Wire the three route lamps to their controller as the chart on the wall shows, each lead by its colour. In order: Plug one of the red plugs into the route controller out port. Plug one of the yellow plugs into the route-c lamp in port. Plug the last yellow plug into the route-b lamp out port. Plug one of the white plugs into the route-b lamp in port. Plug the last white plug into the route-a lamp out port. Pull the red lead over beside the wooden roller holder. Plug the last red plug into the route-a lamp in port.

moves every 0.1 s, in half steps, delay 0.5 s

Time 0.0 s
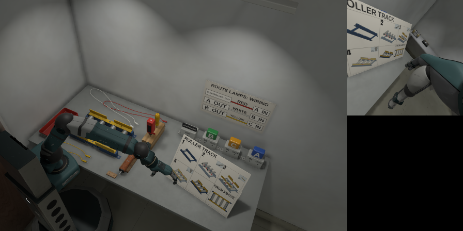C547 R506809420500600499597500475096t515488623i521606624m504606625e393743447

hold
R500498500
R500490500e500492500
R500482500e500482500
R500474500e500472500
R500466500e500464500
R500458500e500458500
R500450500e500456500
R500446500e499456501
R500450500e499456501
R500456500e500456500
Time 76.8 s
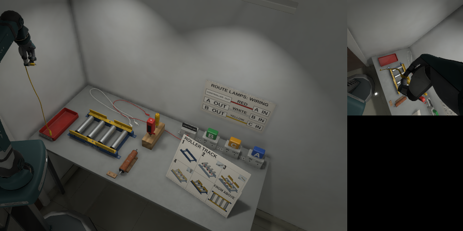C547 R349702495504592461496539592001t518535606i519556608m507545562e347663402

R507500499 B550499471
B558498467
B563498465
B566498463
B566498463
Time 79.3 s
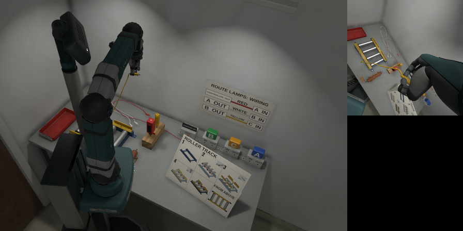C547 R469702488497592461513539591001t518535606i519556608m507545562e450663397

R496498500 B528500509
B515500505
hold
hold
hold
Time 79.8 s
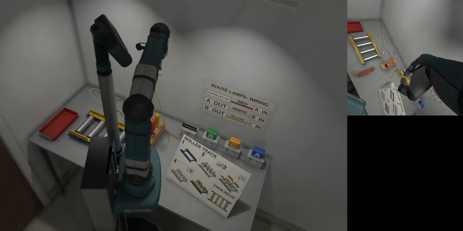C547 R494703491500592461506539592001t518535606i519556608m507545562e482663399

hold
R503500499
hold
hold
hold
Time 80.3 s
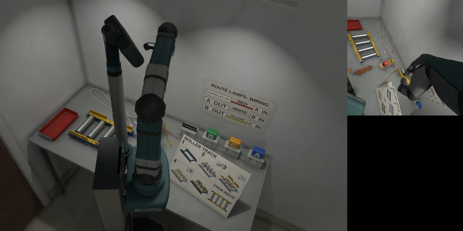C547 R499702492501592461504539592001t518535606i519556608m507545562e489663400

hold
hold
hold
hold
Rt500507497
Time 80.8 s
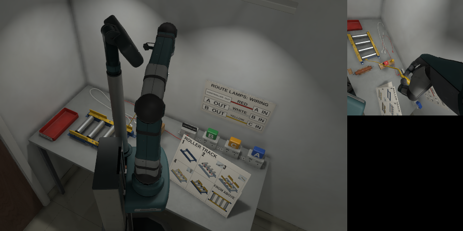C547 R499702492501592461504539592001t518535606i519556608m507545562e489663399

hold
hold
hold
hold
hold
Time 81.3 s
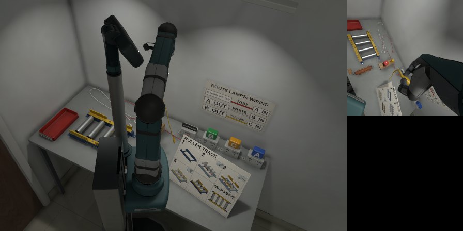C547 R499702492501592461504539592001t518535606i519556608m507545562e489663399

hold
hold
hold
hold
hold
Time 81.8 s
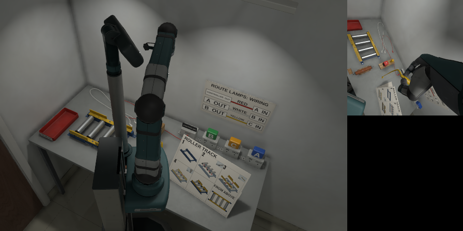C547 R499702492501592461504539592001t518535606i519556608m507545562e489663399

hold
hold
hold
hold
hold
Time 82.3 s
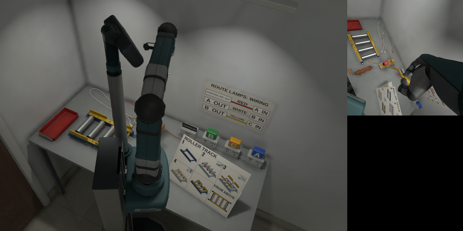C547 R499702492501592461504539592001t518535606i519556608m507545562e489663399

hold
hold
hold
hold
hold
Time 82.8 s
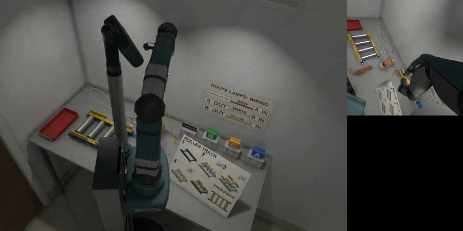C547 R499702492501592461504539592001t518535606i519556608m507545562e489663399

hold
hold
hold
hold
hold
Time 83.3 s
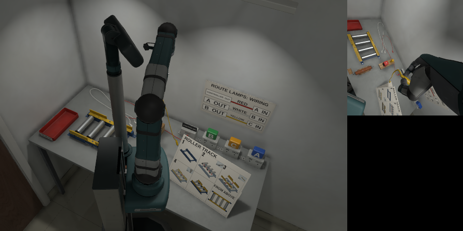C547 R499702492501592461504539592001t518535606i519556608m507545562e489663399

hold
hold
hold
hold
hold
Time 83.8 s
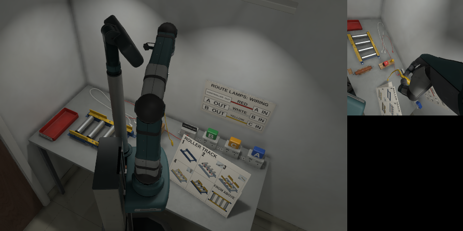C547 R499702492501592461504539592001t518535606i519556608m507545562e489663399

hold
hold
hold
hold
hold
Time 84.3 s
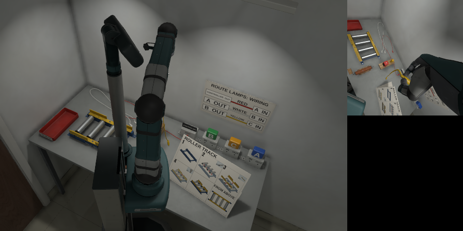C547 R499702492501592461504539592001t518535606i519556608m507545562e489663399

hold
hold
R505504498500502500500
R512510497500504500500
R519518498500506500500
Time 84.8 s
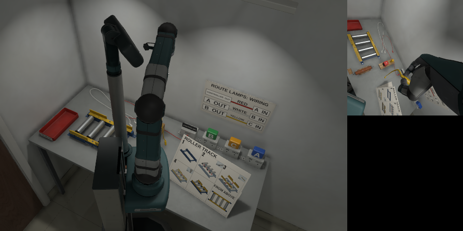C547 R499702492501592461504539592001t518535606i519556608m507545562e489663399

R523526498500506500500
R524532496500506500500
R525534494500506500500
R525536494500506500500
R524538496500506500500
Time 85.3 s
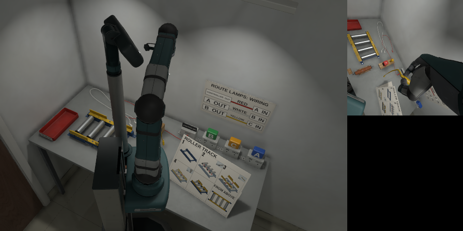C547 R500703491500592461505539592001t518535606i519556608m507545562e489663399

R521540497500506500500
R519540498502506501500
R517540497
R515540496500504500500
R514542498500504500500
